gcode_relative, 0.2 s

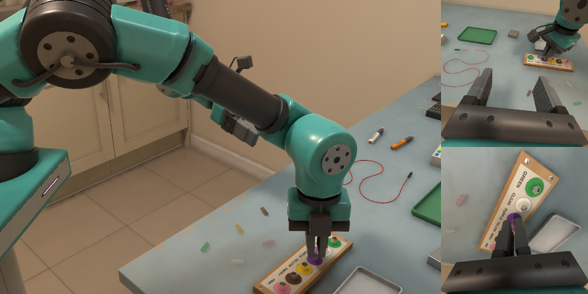R 761 -103 49, 6 1 -100, 100 5 6, 7. L 655 113 160, 82 -45 -35, -52 -85 -13, 70. Camera 683 -708 559, -12 87 -48, 99 14 0

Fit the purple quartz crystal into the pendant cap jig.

T1 G91 G1 X0.5 Y0.1 Z-0.8 A-0.2 B1.9 C0.2 S0.0
T2 G91 G1 X0.0 Y0.2 Z0.0
